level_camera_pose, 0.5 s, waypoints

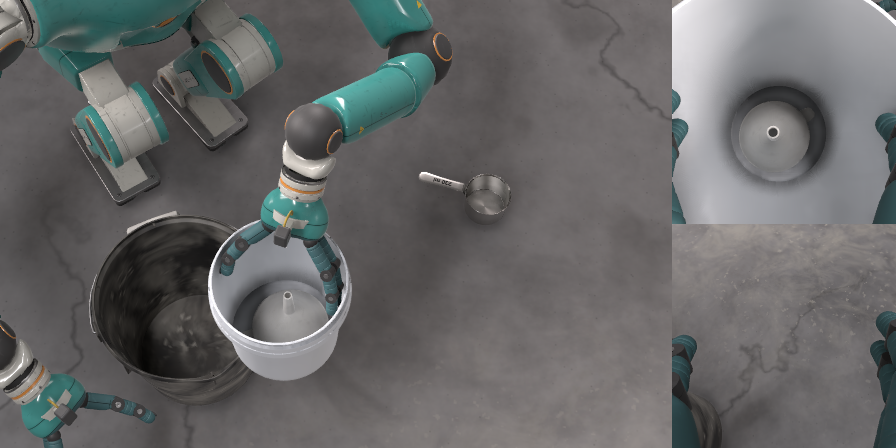R -303 1495 349, 61 64 -46, -60 -1 -80, 126, tips 0 -75 146, 12 74 147, -12 74 147. L -67 1365 554, -20 80 -57, -94 0 33, 126, tips 0 77 143, 12 -80 143, -12 -79 143. Camera 1829, 1 90 43, 100 -1 0
R424874337561564454440499420126t500500500i500500500m500500500 L483841388480580443406500533126t500500500i500500500m500500500

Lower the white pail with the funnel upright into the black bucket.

L455841397470580448413499550126t500515492i500489494m500490494
